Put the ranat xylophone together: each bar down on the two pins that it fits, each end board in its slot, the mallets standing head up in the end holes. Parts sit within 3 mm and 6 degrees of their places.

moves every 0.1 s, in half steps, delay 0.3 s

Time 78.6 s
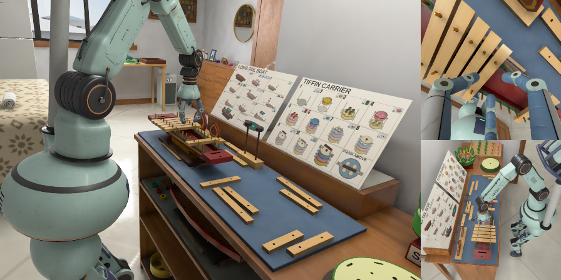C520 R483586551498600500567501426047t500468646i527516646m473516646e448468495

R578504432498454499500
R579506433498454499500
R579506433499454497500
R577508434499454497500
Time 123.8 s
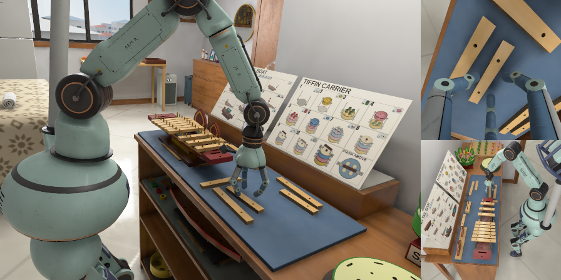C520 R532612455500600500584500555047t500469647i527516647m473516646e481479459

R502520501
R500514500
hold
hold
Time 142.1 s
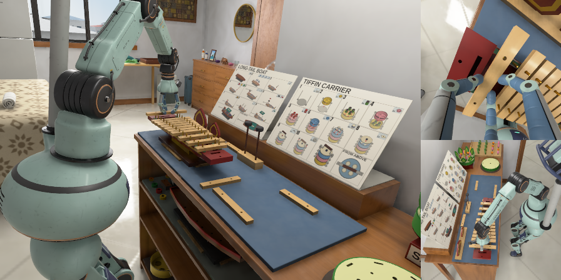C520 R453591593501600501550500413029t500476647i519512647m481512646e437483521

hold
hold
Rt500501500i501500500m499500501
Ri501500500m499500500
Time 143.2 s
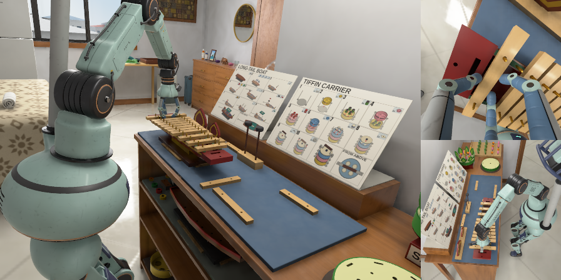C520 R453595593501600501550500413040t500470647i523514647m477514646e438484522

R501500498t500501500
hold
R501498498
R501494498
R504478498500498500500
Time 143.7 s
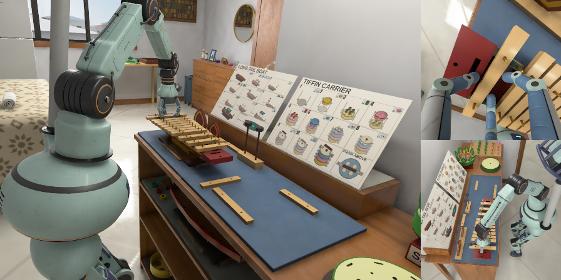C520 R453595593501600501550500413047t500468646i528516647m473516646e438484522

R513462495502492501500
R542460485504476501500
R569468477507460500500
R584482472508452498500
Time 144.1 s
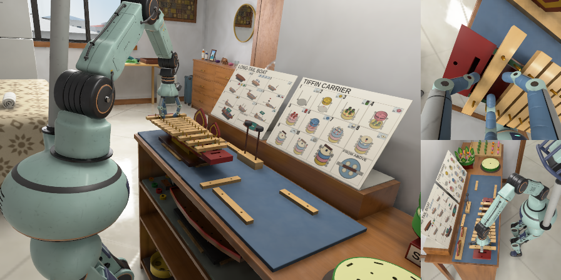C520 R454592593501600501551501414047t500469646i527516647m473516646e438482520

R584496472508450496500
R584506472509448494500
R585512471509448494500
R586514469509448494500
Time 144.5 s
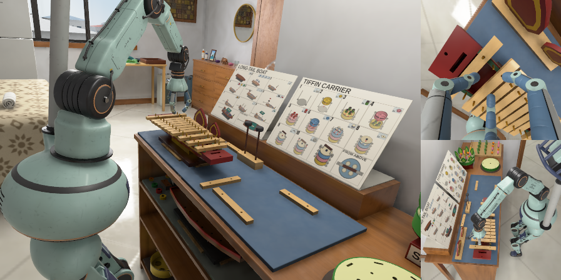C520 R469586588500600507574505433047t500469646i527516647m473516646e445478513

R585516471510450492500
R585518471511450491500
R582520471508450491500
R585520471510448490500
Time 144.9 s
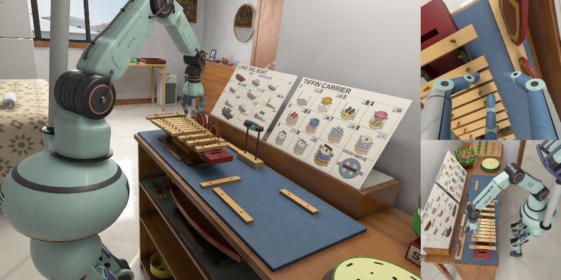C520 R487589582500599515594505468047t500469646i527516647m473516646e453479509

R585522471511450488500
R585530471509450487500
R585536471509450487500
R578548473509454487500
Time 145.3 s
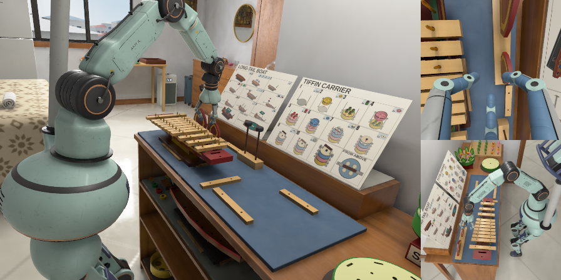C520 R506593576500597522600499506047t500469646i527516647m473516646e463483506

R569558477509460487500
R547558484507472490500
R520548492502488494500
R504528498
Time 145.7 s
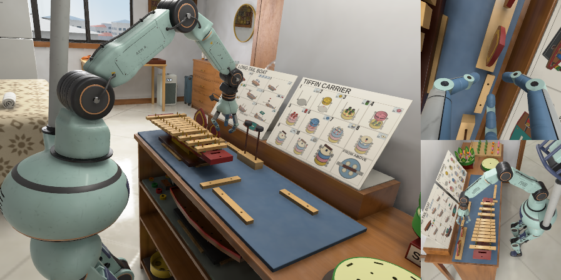C520 R524602570500596529591488540047t500469646i527516647m473516646e474493504

R500510500
R500500500500500500500
hold
hold
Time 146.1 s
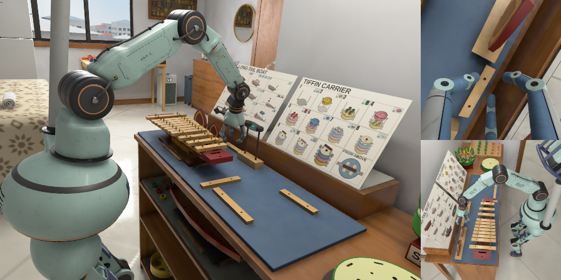C520 R529611569500595531587485548047t500469646i527516647m473516646e477497505

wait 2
R501508498
R501516498
R501522498
R500524500
R492518494
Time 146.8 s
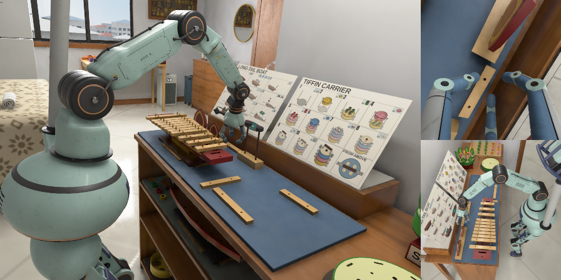C520 R529612568500595530586485548047t500469646i527516647m473516646e478498506

R484506492
R486498493
R489500495
R497498498
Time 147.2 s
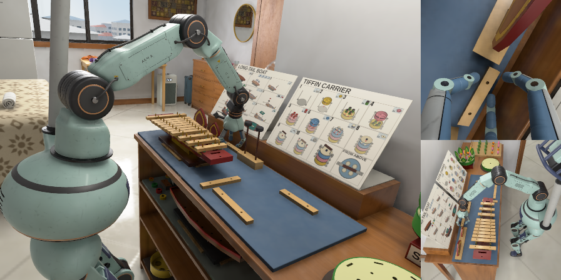C520 R528616568500595530587485548047t500469646i527516647m473516646e478499506

R500496500
R505488496494500501500
R510478490486500500500
R518474481471498500500
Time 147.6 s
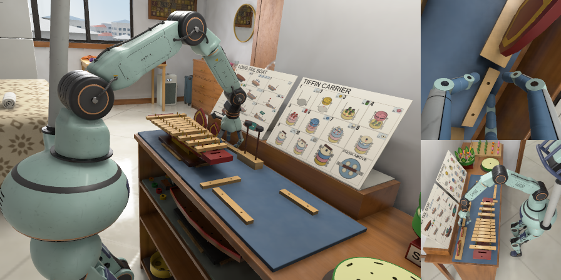C520 R526615567500595531586484548047t500469646i527516647m473516646e477497506

R522480474458496501500
R522496479464498500500
R515510486477498499500
R506508492487498498500
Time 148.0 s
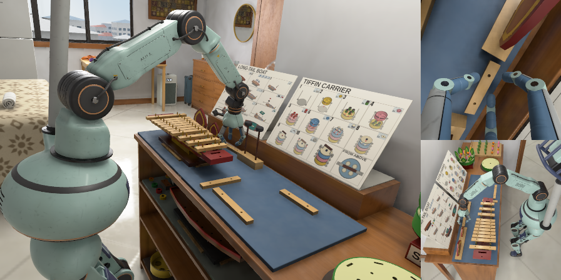C520 R529611563500599516586492551047t500469646i527516647m473516646e477499507

hold
R500500500
hold
hold
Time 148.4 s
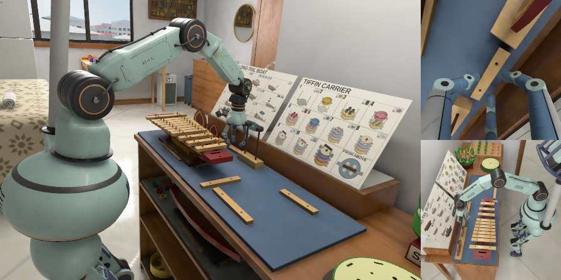C520 R531612560500600500585500552047t500469646i527516647m473516646e477503510

hold
R499510502500498500500
R499522502
R501526503500498500500
R500522500
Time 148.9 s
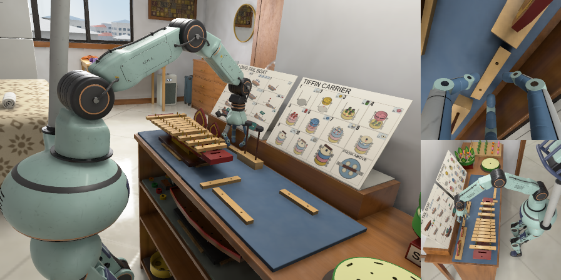C520 R531612560501600500585500553047t500469646i527516647m473516646e477503510

R500512500
hold
hold
Rt500508500i492496500m507496500
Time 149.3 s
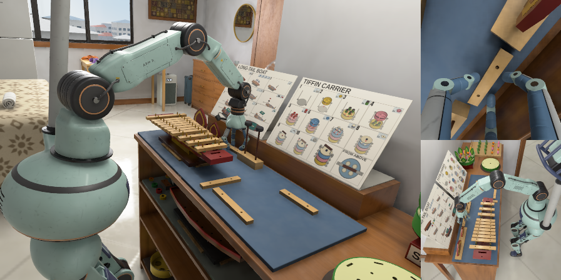C520 R531617560500600500584500554047t500469646i527516647m473516646e478506511

Ri490494499
Rt500507500i489494499
Rt500504500i488493498m503498500
Rt500505500i490493498m503497500
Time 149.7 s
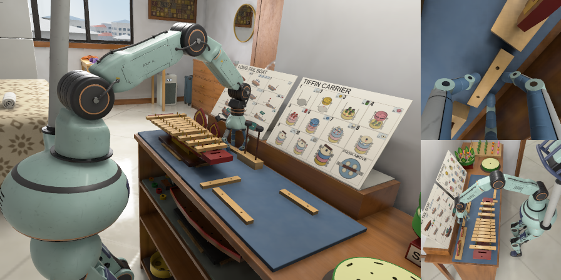C520 R531617560500600500584500554037t500474646i523513647m477514647e478506511

Rt500507499i493493498m504496500
Rt500509498i499494498m505495499
Rt500511497i506495498m504495499
Rt500512495i511496498m502495498
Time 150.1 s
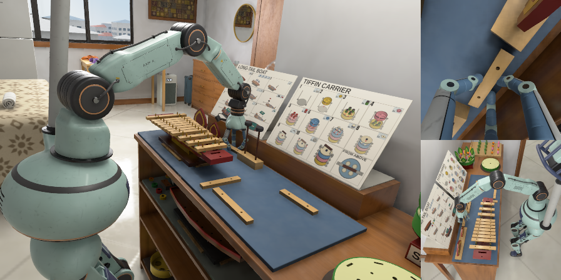C520 R531617560500600500584500554027t500475648i513511647m480512647e478506511

R500502500t500513494i514495498m500495498
hold
hold
R500472500
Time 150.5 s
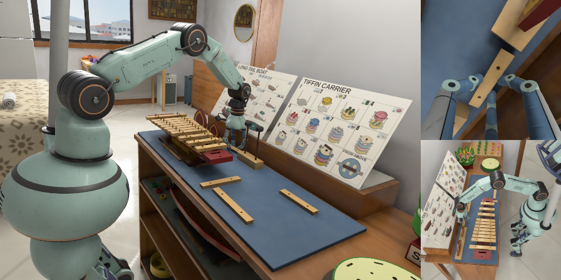C520 R531617560500600500584500554030t500477647i521512645m482513647e478506511

R498442499500498500500t500499500i489500502m496496500
R498420496500496500500i488503502m494494501
R496408492500494500500i486504502m493492501
R492402490499490502500t500502499i487500500m496494500
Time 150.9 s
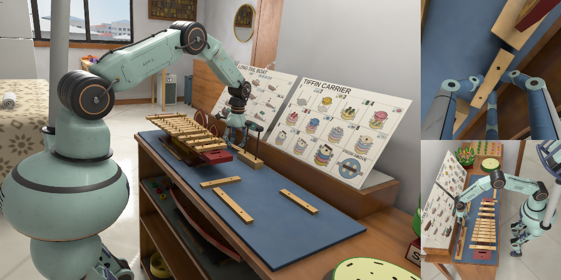C520 R531611560501600500584500554034t500477647i526512646m482513646e477502510

R488400485499484502500t500504498i492494499m500497499
R484406474500478500500t500507497i499488497m506502498
R478410465500470500500
R468428454499458502500t500503500i513497499m505504500
